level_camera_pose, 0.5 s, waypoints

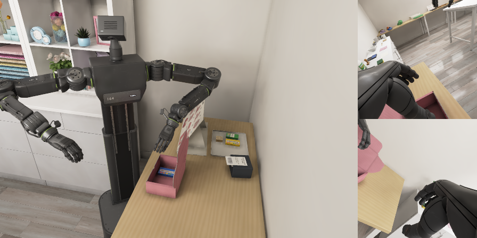R -400 643 785, 31 94 -13, 87 -34 -35, 50, tips 13 8 104, 18 70 105, 4 71 105, -10 71 102, -23 72 91. L -80 732 1006, -37 93 3, 23 7 97, 71, tips 12 2 105, 18 -81 106, 3 -81 105, -10 -81 102, -23 -81 89. Base. Camera 979, 1 50 87, 100 -3 0
R400661446531594487587466465050t500500500i500500500m500500500r500500500l500500500 L480683502463593503523507597071t500500500i500500500m500500500r500500500l500500500 B500500500

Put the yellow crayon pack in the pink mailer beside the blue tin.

R400661446531594487587467465049 L504648498460591505475483596070l500499500
